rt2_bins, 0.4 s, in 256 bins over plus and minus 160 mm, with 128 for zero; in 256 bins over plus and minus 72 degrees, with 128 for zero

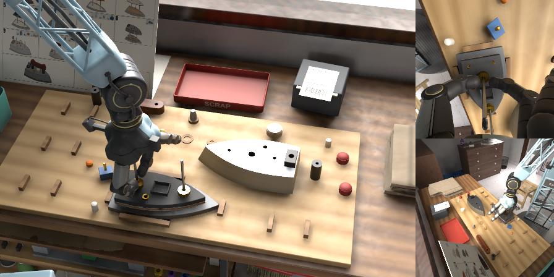R 514 -233 64, 3 -2 -100, 87 -48 4, 16, tips 0 -22 160, 30 127 154, 0 18 161, -30 126 155. Base. Camera -401 -324 1088, 71 -5 -71, -8 -100 -2

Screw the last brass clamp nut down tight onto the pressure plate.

0 128 130 128 128 128 208 225 128 128 128 128 128 128 128 128 128 128 128 128 128 128 128
